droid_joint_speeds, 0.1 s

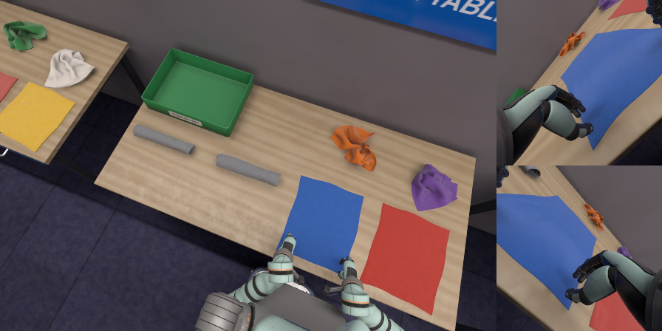R joints 20 28 -53 141 45 -137 112, 309 -94 43, 0 0 -100, 100 0 0, 22, tips 13 22 105, 17 57 106, 4 57 105. L joints -6 5 -34 143 18 -119 63, 305 116 45, 1 1 -100, -100 0 -1, 21, tips 13 -23 104, 18 -57 105, 4 -56 105. Torso joints 244. Base. Camera 186 225 1122, 31 13 -94, 39 -92 0

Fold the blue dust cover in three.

[0.05, 0.16, -0.19, -0.15, -0.23, 0.38, -0.01, 0.73, 0.000, 0.000, 0.000, 0.000, 0.000, 0.000, 0.000, 0.000, 0.000, 0.02, 0.29, -0.13, -0.10, -0.03, 0.20, 0.24, 0.73, 0.000, 0.000, 0.000, 0.000, 0.000, 0.000, 0.000, 0.000, 0.000, 0.009, 0.000, 0.000, 0.00]
